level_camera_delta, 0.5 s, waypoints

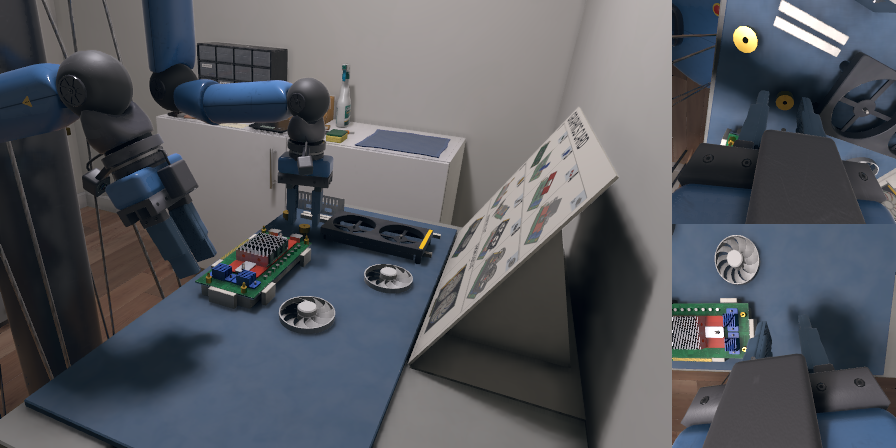R -158 284 512, 46 88 -9, -21 0 -98, 34. L -40 359 832, 0 100 0, 99 0 -15, 35. Base. Camera 1253, 2 41 91, 100 -6 0

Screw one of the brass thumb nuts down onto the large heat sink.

L500511500500500500465 B500500500
